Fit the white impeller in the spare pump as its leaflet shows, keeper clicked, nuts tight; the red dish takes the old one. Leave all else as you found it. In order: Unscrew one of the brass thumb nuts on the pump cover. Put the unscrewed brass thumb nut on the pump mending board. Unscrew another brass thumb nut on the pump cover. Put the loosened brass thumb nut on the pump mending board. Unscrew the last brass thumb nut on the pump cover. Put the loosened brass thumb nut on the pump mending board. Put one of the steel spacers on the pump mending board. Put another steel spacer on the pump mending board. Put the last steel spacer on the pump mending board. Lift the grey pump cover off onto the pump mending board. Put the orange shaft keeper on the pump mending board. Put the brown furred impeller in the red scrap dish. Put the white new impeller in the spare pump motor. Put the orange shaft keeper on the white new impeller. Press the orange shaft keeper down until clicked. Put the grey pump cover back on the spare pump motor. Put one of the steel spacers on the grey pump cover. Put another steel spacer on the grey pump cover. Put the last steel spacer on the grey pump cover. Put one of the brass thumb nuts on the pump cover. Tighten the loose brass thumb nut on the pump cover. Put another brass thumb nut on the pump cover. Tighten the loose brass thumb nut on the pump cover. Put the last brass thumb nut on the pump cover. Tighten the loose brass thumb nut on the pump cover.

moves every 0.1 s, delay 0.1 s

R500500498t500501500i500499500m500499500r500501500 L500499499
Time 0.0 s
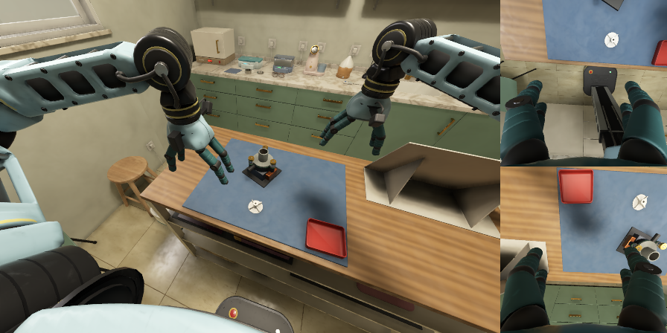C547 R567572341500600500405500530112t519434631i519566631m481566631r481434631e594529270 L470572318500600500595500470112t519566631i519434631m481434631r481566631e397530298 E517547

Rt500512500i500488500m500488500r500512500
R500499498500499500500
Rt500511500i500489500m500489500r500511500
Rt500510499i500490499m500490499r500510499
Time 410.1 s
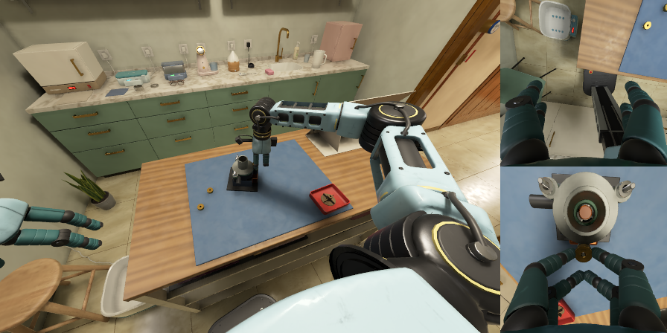C547 R509618366500600500519500598018t518483630i519517631m481506627r481495627e574550326 L417572272500600500588500547112t519566631i519434631m481434631r481566631e380530206 E472547

R495499490500562500500
R494499491500559500500
R496499493500542500500
R498499495500523500500
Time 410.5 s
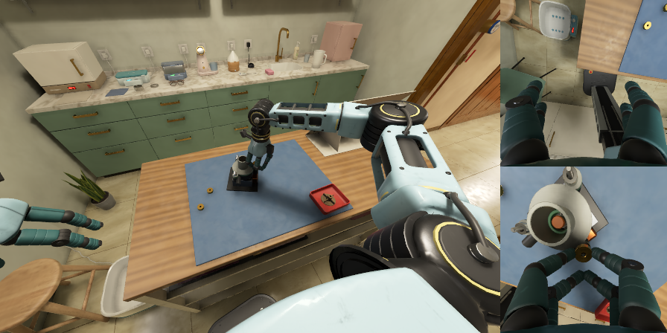C547 R508618363500600500578499563018t518483630i519517631m481506627r481494627e574550326 L417572272500600500588500547112t519566631i519434631m481434631r481566631e380530206 E472547

hold
R500499498
hold
hold
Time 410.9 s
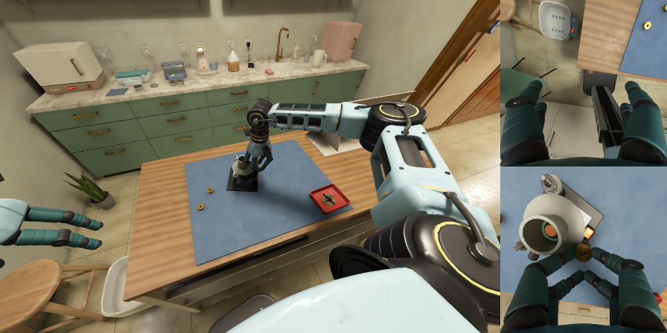C547 R507618362501600500585499552018t518483630i519517631m481506627r481494627e574550326 L417572272500600500588500547112t519566631i519434631m481434631r481566631e380530206 E472547

R501499498500499501500t500506498i500490496m500496498r500504498
R501499499500495501500t500499500i500499500m500501500r500501500
R503499500500479500500t500498500i500502500m500502500r500498500
R505499503500461500500t500496500i500504500m500504500r500496500e499497500
R506499505500448500500r500496500
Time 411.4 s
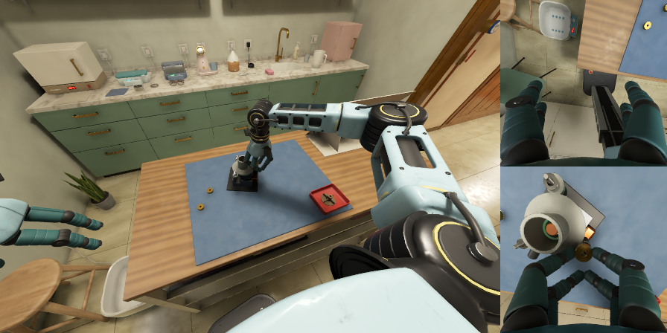C547 R508618363500600500578500563022t518481630i519519631m481508628r481493627e574550326 L417572272500600500588500547112t519566631i519434631m481434631r481566631e380530206 E472547

R505499507500443500500
R504499508500441500500t500501500
R503500508501441500500t500500501m500508502r500492502
R501500509501441500500m500509503r500490503
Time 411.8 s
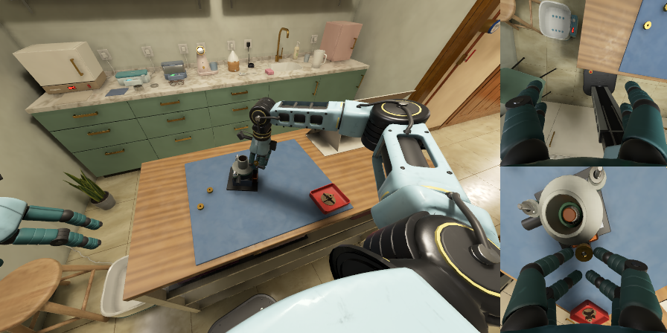C547 R509617365500600500524500597026t518479630i519522631m481511627r481490627e574550326 L417572272500600500588500547112t519566631i519434631m481434631r481566631e380530206 E472547

R500499509501441500500t500498501i500501500m500510503r500490503
R498499508500441500500r500493502
R497499507500444500500t501499500m500504501e490499504
R497499505500459500500r500497501
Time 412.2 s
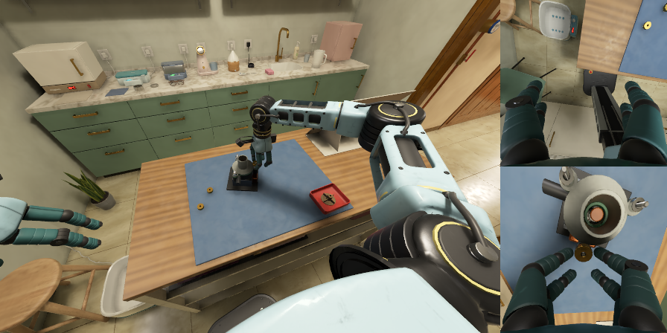C547 R509617368500600500457500590028t518478631i519522631m481520630r481480630e572551327 L417572272500600500588500547112t519566631i519434631m481434631r481566631e380530206 E472547

Rm500502501
R500500500
hold
hold
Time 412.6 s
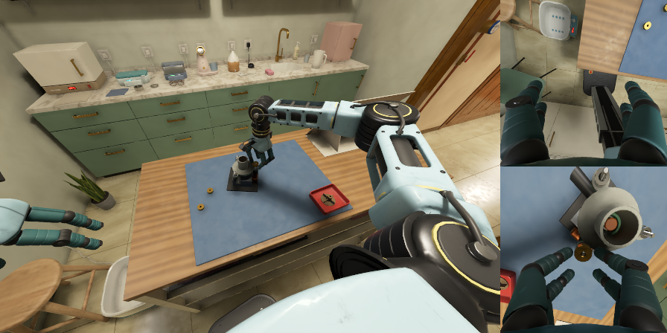C547 R508618370500600500434500575029t519478631i519523631m481523631r481478631e572551327 L417572272500600500588500547112t519566631i519434631m481434631r481566631e380530206 E472547

hold
Rt500505500i500496500m500494500r500505500
R500499499500501500500
R500499498500502500500t500505500i500496500m500494500r500505500
Rt499500500i500496500m500495500r500505500
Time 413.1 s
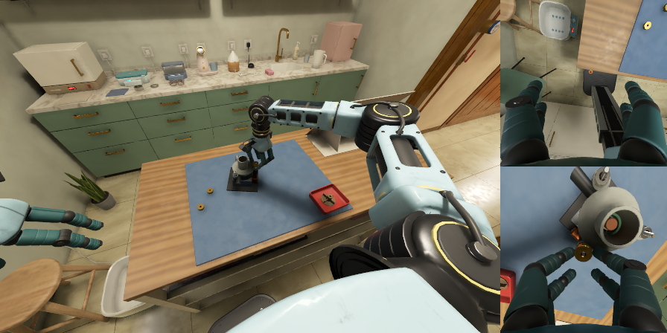C547 R508618370500600500435500576022t519481631i519520631m481518631r481482631e571551327 L417572272500600500588500547112t519566631i519434631m481434631r481566631e380530206 E472547

R501499499501502500500t500501500i500499500m500499500r500502500
R501499499500505500500t500506498i500492498m500492497r500507498
R502500496500521500500t500511496i500486495m500486494r500513495
R503500493500538500500t500514494i500481492m500482491r500518492
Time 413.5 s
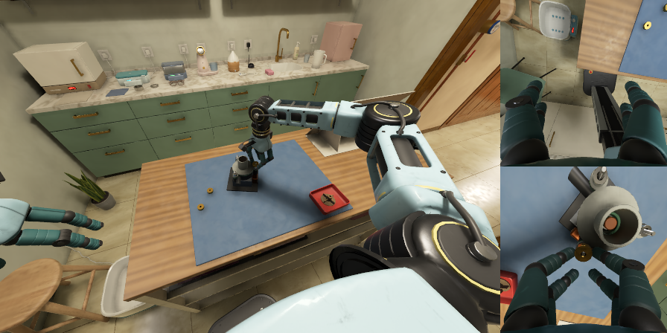C547 R509618369500600500441500581019t519482631i519518631m481511629r481488630e572551327 L417572272500600500588500547112t519566631i519434631m481434631r481566631e380530206 E472547

R504499491500551500500t500513495m500486493r500514493
R503499490500556500500t500514495i500481492
R501499490500558500500t500513496m500491496r500509496
R500499489500559500500e502498499
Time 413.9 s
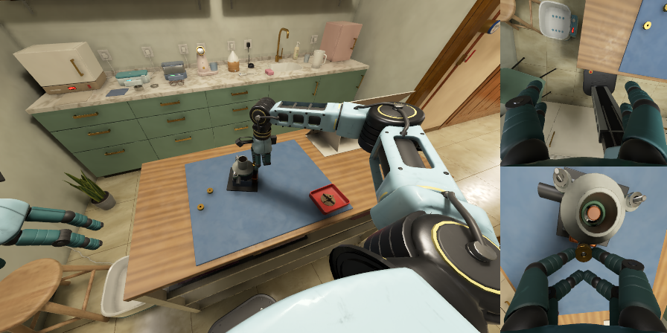C547 R510618367500600500498500600018t518484630i519517631m481505627r481494627e574551326 L417572272500600500588500547112t519566631i519434631m481434631r481566631e380530206 E472547

R498499490500559500500e501495499
R497499490500559501500
R495499491500559501500
R494499492500556500500
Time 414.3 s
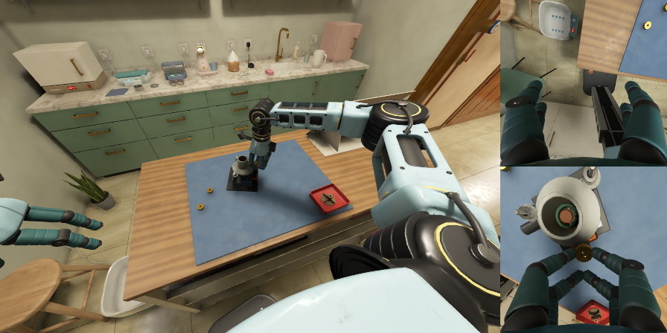C547 R509617364500600500561500579018t517484631i519517631m481505627r481494628e574550326 L417572272500600500588500547112t519566631i519434631m481434631r481566631e380530206 E472547

R496499494500540500500
R498499496500522500500
hold
Ri499480492
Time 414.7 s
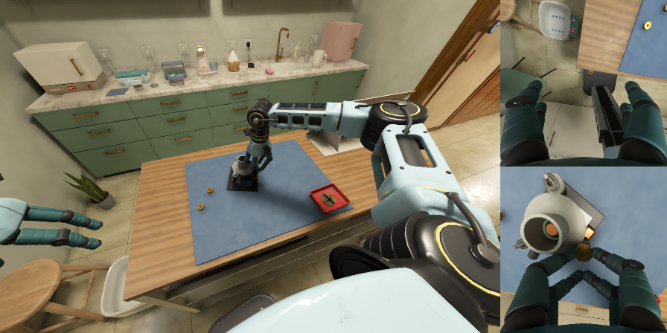C547 R507617362500600500584499554018t517484631i519518631m481505627r481494628e574550326 L417572272500600500588500547112t519566631i519434631m481434631r481566631e380530206 E472547

Ri499480492
Ri498480492
Rt501506498i499490497m500496498r500505498
R500499499500500500500t500499500i500500499m500501500r500501500
R502499500500489500500t500498500i500502500m500502500r500498500
R504499502500469500500t500496500i500504500m500504500r500496500
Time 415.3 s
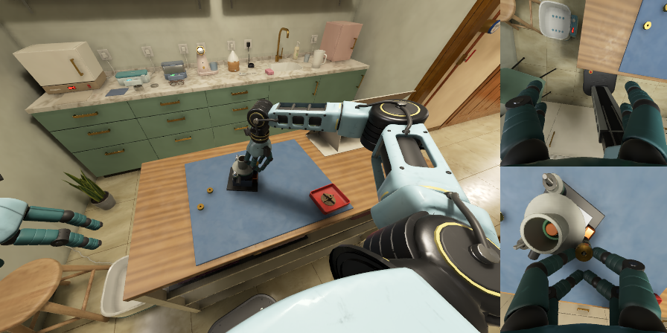C547 R507617363500600500583500556022t517482631i519520631m481507628r481493628e574550326 L417572272500600500588500547112t519566631i519434631m481434631r481566631e380530206 E472547

R506499505500452500500t500494500i500505500m500509501r500490501
R506500507500442500500t501496500m500512503r500489502
R505500507500449500500i500501500m500511503r500489502
R503500504500467500500i500499500m500508502r500493502
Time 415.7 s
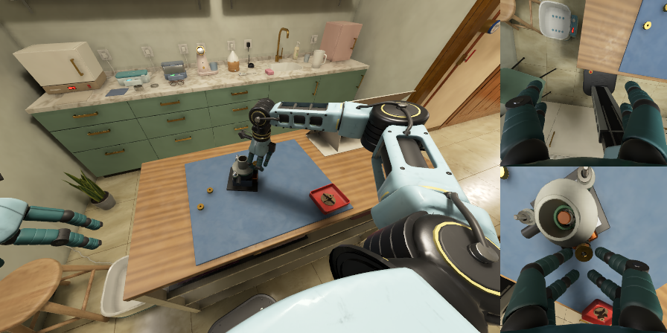C547 R509617365500600500539500592031t518477631i519524631m481517630r481483630e575551326 L417572272500600500588500547112t519566631i519434631m481434631r481566631e380530206 E472547

Rm500505501r500495501
Rr500497501
Rm500502501
hold
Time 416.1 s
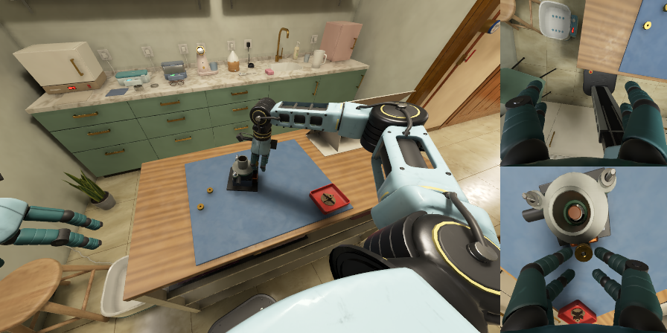C547 R509617365500600500527500596029t518477631i519523631m481522631r481478631e574551326 L417572272500600500588500547112t519566631i519434631m481434631r481566631e380530206 E472547

Rt500505500i500495500m500496500r500504500
R500499499500501500500m500495500
Ri500495500m500495500r500505500
R500499498500502500500t501500500i500498500m500495500r500504500
R500499498500502500500t500501500m500499500r500501500
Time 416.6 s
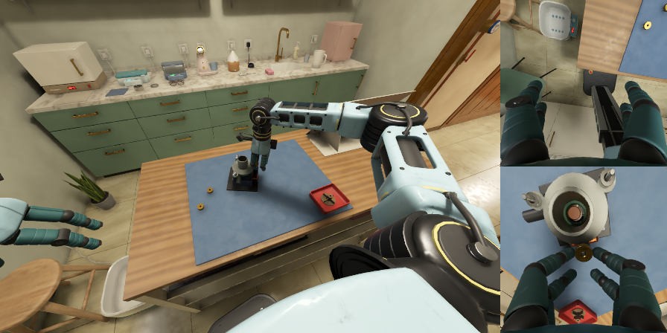C547 R509617365500600500528500596023t518481631i519520631m481517631r481483631e574551326 L417572272500600500588500547112t519566631i519434631m481434631r481566631e380530206 E472547

R500499498500503500500t500506498i500491497m500493498r500507498
R500499498500505500500t500511497i500484494m500487495r500513495
R499499496500521500500t500513495i500479491m500483492r500517492e499496500
R497499493500539500500r500513494
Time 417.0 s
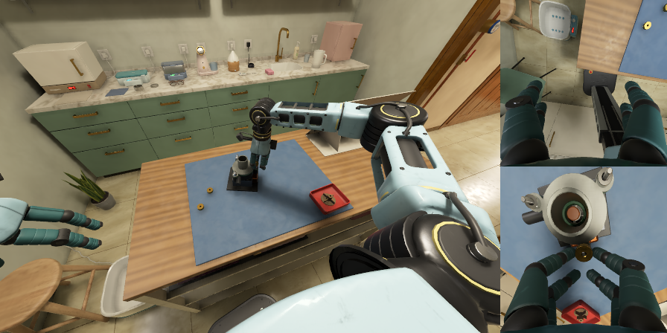C547 R509617365500600500536500593020t518483631i519519631m481507627r481493627e574550326 L417572272500600500588500547112t519566631i519434631m481434631r481566631e380530206 E472547

R496499492501553500500t500514495i500478491m500491496r500509496
R495499492500555500500i500479492
R496499494500541500500
hold
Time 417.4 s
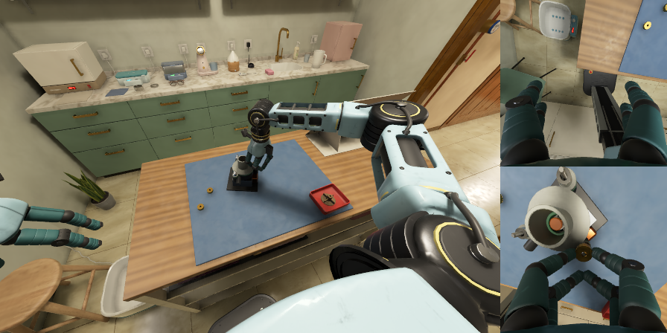C547 R508617363500600500581500559018t518484630i519518631m481506627r481494627e574550326 L417572272500600500588500547112t519566631i519434631m481434631r481566631e380530206 E472547

hold
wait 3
Rt501506498i500489496m500496498r500504498
Rt500501500i500501500m500500499r500500499
R501500499500500500500t500498500i500502500m500502500r500498500
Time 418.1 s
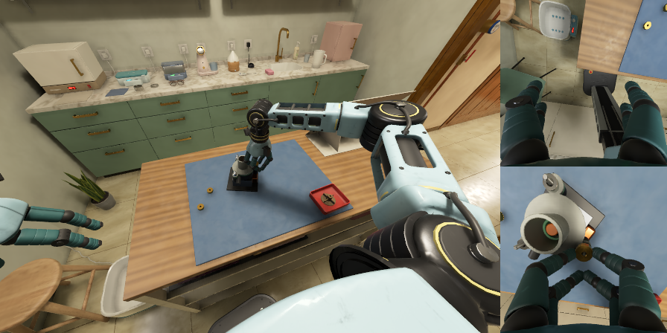C547 R507617362500600500584500554020t517483631i519519631m481506627r481493627e574550326 L417572272500600500588500547112t519566631i519434631m481434631r481566631e380530206 E472547

R500499499t500496500i500504500m500504500r500496500
R500495499t501493500i500505500m500510502r500490502
R500488499500501500500t501493500i500505500m500513503r500488503
R498477497t501497500i500502500m500512503r500489503
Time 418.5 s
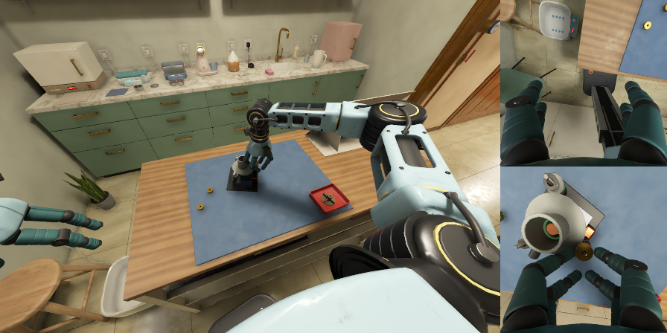C547 R507616362500600500584500554031t518477631i519524631m481514629r481486628e574550326 L417572272500600500588500547112t519566631i519434631m481434631r481566631e380530206 E472547

R494470495m500509502r500492502
R482468487500501500500
R468474478500502500500i500499500m500503501r500497501e479487506
R454486468500502500500r500498501
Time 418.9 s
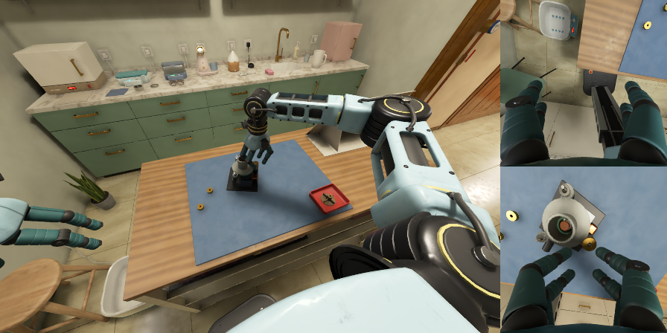C547 R502607359500600500585500552032t518476631i519524631m481522631r481478630e571546327 L417572272500600500588500547112t519566631i519434631m481434631r481566631e379530206 E472547

R443498461500503500500
R438509457500503500500
R436518456500503500500
R438525456500503501500
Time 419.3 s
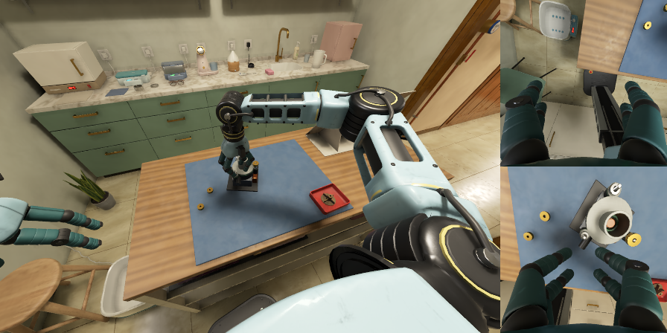C547 R483608347501600500587499549031t518476631i519524631m481523631r481477631e557545330 L417572272500600500588500547112t519566631i519434631m481434631r481566631e380530206 E472547

R440531457500503501500
R443536460e444513497
R448538464500502501500
R458538472
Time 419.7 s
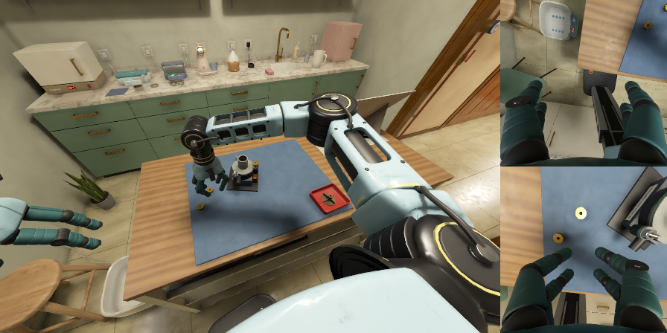C547 R463618333502600500588499547031t518476631i519524631m481523631r481477631e538548330 L417571272500600500588500547112t519566631i519434631m481434631r481566631e380529206 E472547

R469535480
R482528487
R492521492
R499514496
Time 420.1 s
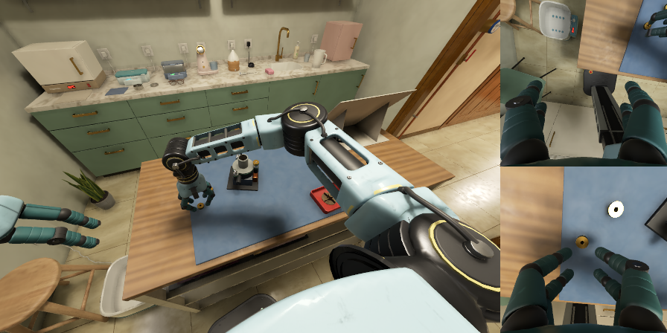C547 R455628328501600500589499546031t518476631i519524631m481523631r481477631e529553328 L417570272500600500588500547112t519566631i519434631m481434631r481566631e380529206 E472547

R501508498
R501504499
hold
hold
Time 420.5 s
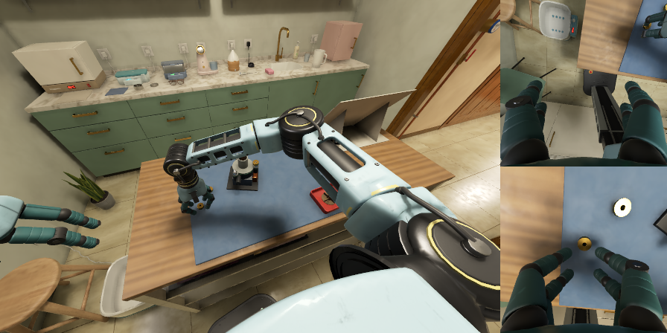C547 R454630328501600500589499546031t518476631i519524631m481523631r481477631e528554328 L417570272500600500588500547112t519566631i519434631m481434631r481566631e380529206 E472547

hold
hold
hold
R502500500
R503500500
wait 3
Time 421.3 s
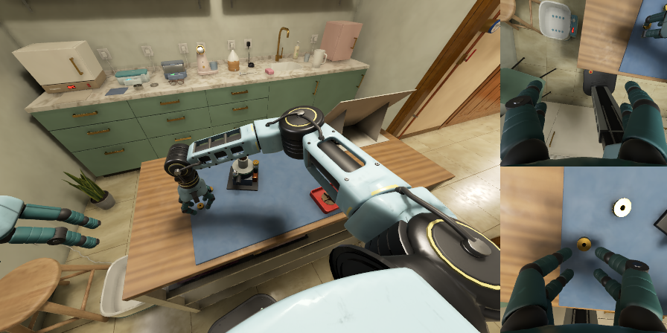C547 R455630328501600500589499546031t518476631i519524631m481523631r481477631e529554328 L417570272500600500588500547112t519566631i519434631m481434631r481566631e380529206 E472547

hold
R501505500500501501500
R502511500
R502518501
R502521501
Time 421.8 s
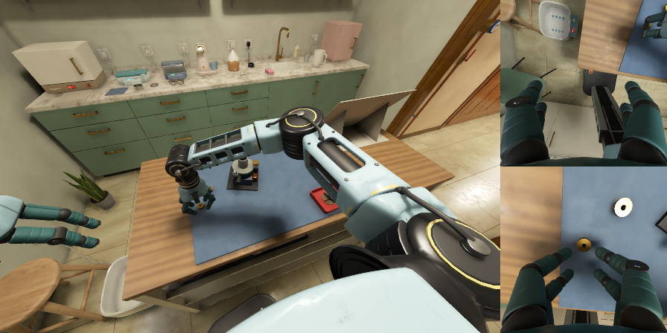C547 R455633328500600500589500546031t518476631i519524631m481523631r481477631e529556328 L417570272500600500588500547112t519566631i519434631m481434631r481566631e380529206 E472547

R502518500
R502513499
hold
hold
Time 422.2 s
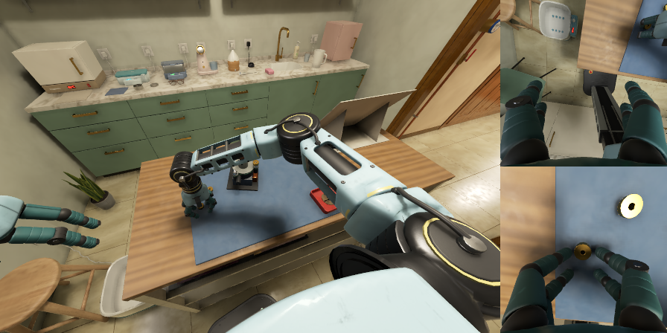C547 R455638328500600500589500546031t518476631i519524631m481523631r481477631e528559328 L417570272500600500588500547112t519566631i519434631m481434631r481566631e380529206 E472547

R501500499
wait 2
Rt500509500i500495500m500495500r500505500
R501499499500499500500
Rt500504500i500495500m500495500r500505500
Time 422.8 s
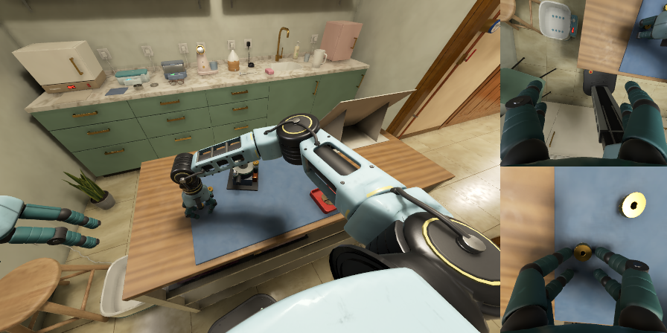C547 R455639328500600500589500546026t518480631i519522631m481521631r481479631e528559328 L417570272500600500588500547112t519566631i519434631m481434631r481566631e380529206 E472547

Rt500498500i500495500m500495500r500505500
Rt500502499i500496499m500497499r500503499
Rt500509498i500490497m500491497r500509497
Rt500514495i500485493m500485493r500515493
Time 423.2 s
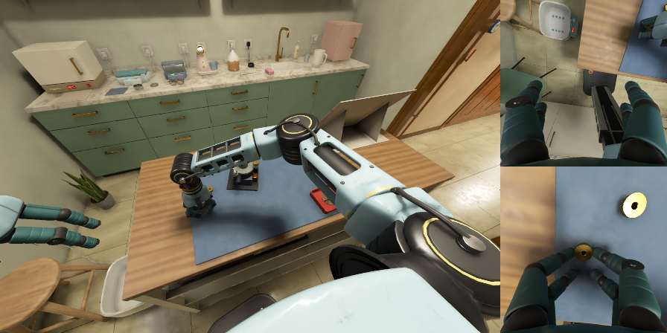C547 R455639328500600500589500546021t518482631i519519631m481516631r481484631e528559328 L417570272500600500588500547112t519566631i519434631m481434631r481566631e380529206 E472547

Rt500514495i500481492m500484493r500517493
R501494499t500514495i500479492m500487495
R502487500500501500500t500513495m500492497
R504475502i500479492m500493497
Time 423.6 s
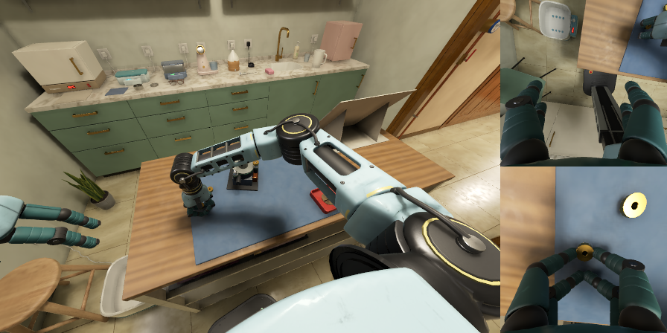C547 R455638328500600500589500546018t518485630i519519631m481506627r481494627e528558328 L417570272500600500588500547112t519566631i519434631m481434631r481566631e380529206 E472547

R508463505500501500500
R517452512500502500500
R527445520500503500500
R538444528500504500500
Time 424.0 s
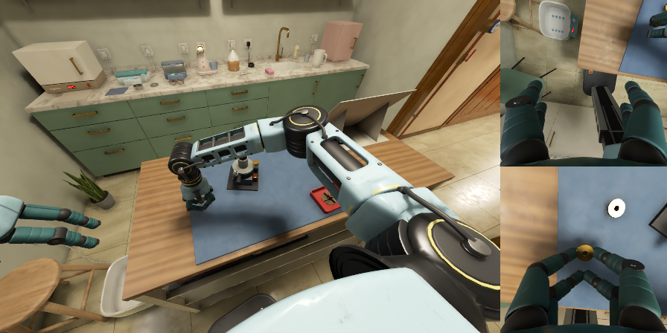C547 R458626330500600500589500545018t518485630i519519631m481506627r481494627e535551330 L417571272500600500588500547112t519566631i519434631m481434631r481566631e380529206 E472547

R546446533500504500500
R551453537499505500500
R552460539499505499500
R548470536499504499500
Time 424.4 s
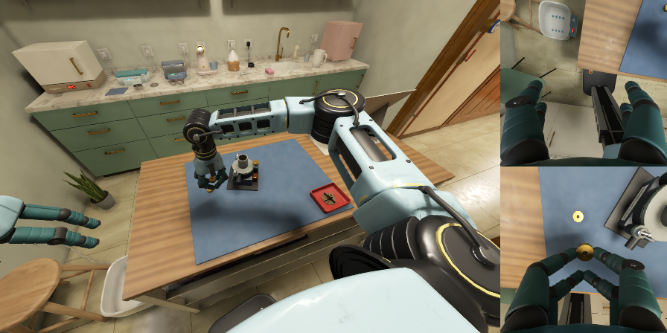C547 R472608341499600500592501540018t518485630i519519631m481506627r481494627e551544331 L417570272500600500588500547112t519566631i519434631m481434631r481566631e380529206 E472547

R541480531500503499500
R530490522500502499500e520495497
R521498515
R512502507
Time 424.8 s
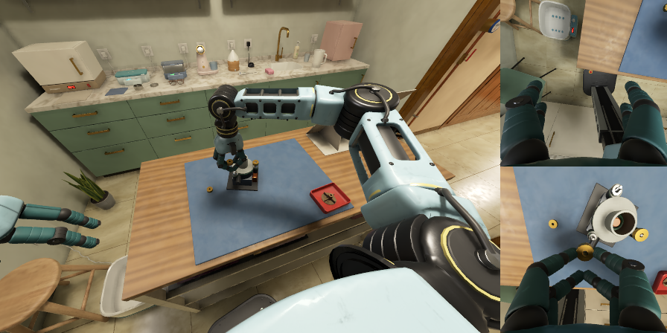C547 R485602351499600500593501537018t518485630i519519631m481506627r481494627e560543329 L417570272500600500588500547112t519566631i519434631m481434631r481566631e380529206 E472547

R506503502
hold
R501501499
hold
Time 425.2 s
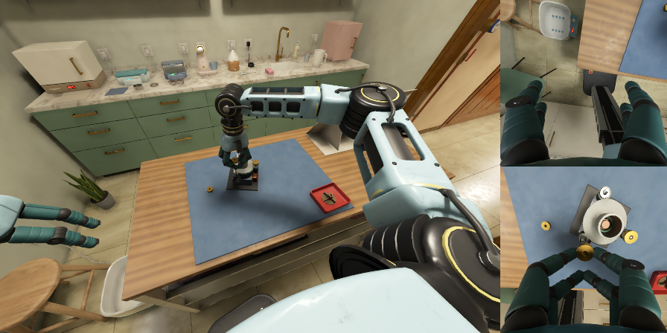C547 R487603352500600500593500537018t518485630i519519631m481506627r481494627e561543329 L417570272500600500588500547112t519566631i519434631m481434631r481566631e380529206 E472547

hold
hold
R500504499
R500509499
R499514498
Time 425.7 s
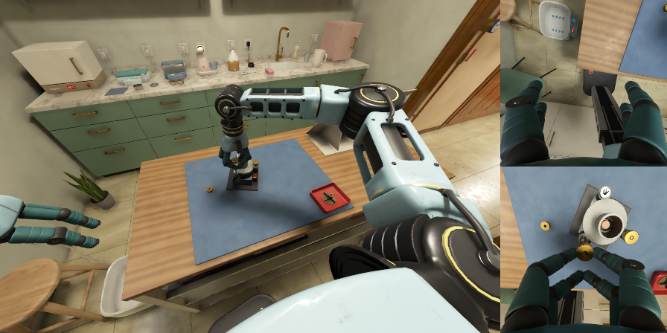C547 R487604352500600500593500537018t518485630i519519631m481506627r481494627e560543329 L417570272500600500588500547112t519566631i519434631m481434631r481566631e380529206 E472547

R499517498
R499518498
R499516499
R500512499
